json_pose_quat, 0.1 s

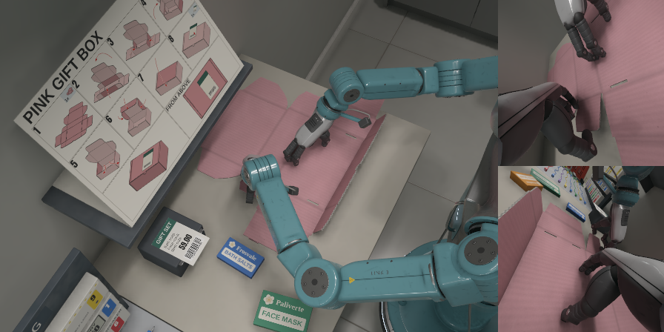R 537 -8 16, 1 0 -100, 50 87 1, 80, tips 13 -1 124, 21 92 125, 4 96 125. L 626 156 24, 16 29 -94, -51 84 18, 30, tips 15 -15 108, 16 -77 107, 6 -44 74. Base. Camera 218 701 1377, 28 -39 -88, -87 -49 -7
{"right": {"position": [0.537, -0.008, 0.016], "rotation": [0.006, 0.259, 0.966, 0.004], "gripper": 0.080, "thumb": [0.013, -0.001, 0.124], "index": [0.021, 0.092, 0.125], "middle": [0.004, 0.096, 0.125]}, "left": {"position": [0.626, 0.156, 0.024], "rotation": [0.115, -0.252, 0.953, 0.122], "gripper": 0.030, "thumb": [0.015, -0.015, 0.108], "index": [0.016, -0.077, 0.107], "middle": [0.006, -0.044, 0.074]}, "base": [0.000, 0.000, 0.000]}

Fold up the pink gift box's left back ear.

{"right": {"position": [0.534, -0.011, -0.001], "rotation": [0.001, 0.260, 0.966, -0.001], "thumb": [0.015, 0.000, 0.124], "index": [0.021, 0.093, 0.126], "middle": [0.004, 0.095, 0.125]}, "left": {"position": [0.626, 0.160, 0.022], "rotation": [0.094, -0.262, 0.959, 0.057], "gripper": 0.027, "thumb": [0.020, -0.018, 0.106]}}
